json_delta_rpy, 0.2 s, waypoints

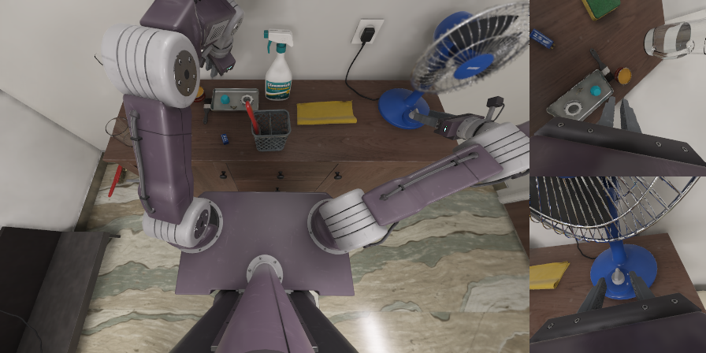R 470 -598 77, 79 18 -59, 22 -97 -1, 50. L 568 183 186, 40 37 -84, 62 57 54, 14. Camera -2 -2 656, 36 0 -93, 1 -100 0

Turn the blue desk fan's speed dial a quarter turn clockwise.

{"right": {"position": {"x": -0.1, "y": -0.3, "z": 0.4}, "rotation": {"roll": -0.3, "pitch": -0.2, "yaw": -0.2}}, "left": {"position": {"x": -0.1, "y": 0.1, "z": 0.0}}}
